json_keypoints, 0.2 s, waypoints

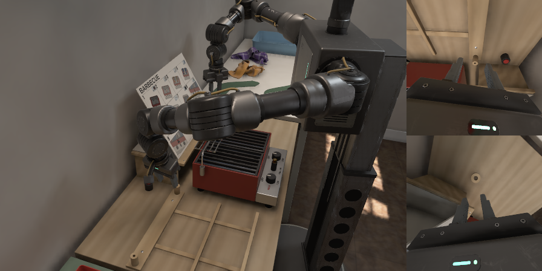R 450 -351 191, 0 0 -100, -87 -50 0, 29. L 564 241 129, -12 -29 -95, 91 -40 1, 50. Base. Camera 363 1084 859, 8 -84 -53, -99 -11 2
{"right": {"points": [450.3, -351.0, 311.4, 471.0, -338.8, 191.4, 429.0, -362.9, 191.5]}, "left": {"points": [578.6, 275.9, 243.0, 596.6, 227.1, 129.3, 532.2, 255.5, 128.7]}, "base": [0.0, 0.0, 0.000]}

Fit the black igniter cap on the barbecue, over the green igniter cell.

{"right": {"points": [448.9, -351.0, 311.9, 469.9, -338.8, 191.9, 427.8, -363.0, 191.9]}, "left": {"points": [577.3, 275.9, 243.7, 595.5, 227.1, 130.0, 531.1, 255.5, 129.3]}, "base": [24.3, 0.0, 0.000]}
